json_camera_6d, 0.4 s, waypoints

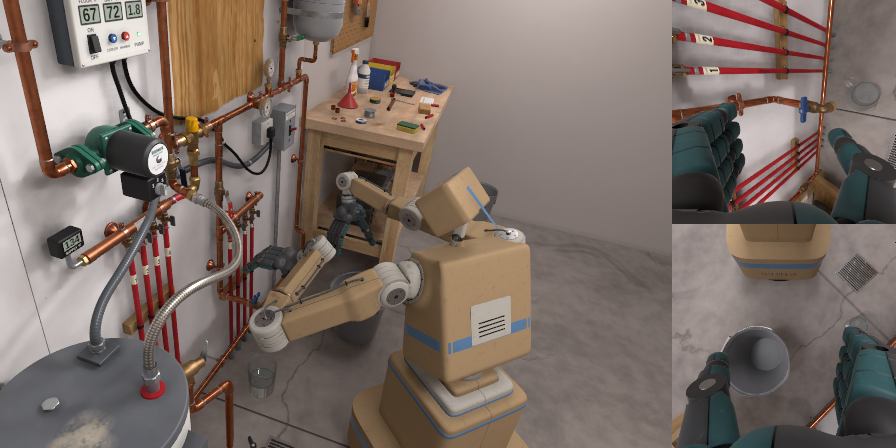R 68 85 1966, 8 98 19, -89 16 -42, 156, tips 0 -96 181, 43 93 184, 14 93 184, -14 93 184, -43 93 184. L -243 195 1678, -74 42 53, 58 79 19, 130, tips 0 80 181, 43 -76 184, 14 -76 184, -14 -76 184, -43 -76 184. Camera 1614, 10 -86 -50
{"right": {"position": [0.068, 0.085, 1.966], "rotation": [0.445, 0.130, -0.886, -0.891, 0.158, -0.425], "gripper": 0.156, "thumb": [0.000, -0.096, 0.181], "index": [0.043, 0.093, 0.184], "middle": [0.014, 0.093, 0.184], "ring": [-0.014, 0.093, 0.184], "little": [-0.043, 0.093, 0.184]}, "left": {"position": [-0.243, 0.195, 1.678], "rotation": [0.340, -0.453, 0.824, 0.584, 0.788, 0.192], "gripper": 0.130, "thumb": [0.000, 0.080, 0.181], "index": [0.043, -0.076, 0.184], "middle": [0.014, -0.076, 0.184], "ring": [-0.014, -0.076, 0.184], "little": [-0.043, -0.076, 0.184]}}

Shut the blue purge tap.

{"done": true}
